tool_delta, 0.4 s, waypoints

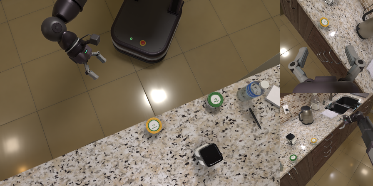R -132 786 257, 65 60 -47, -23 -43 -87, 70. Camera 2020, 0 98 22, 100 0 0

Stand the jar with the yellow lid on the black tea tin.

R570542548469513538500
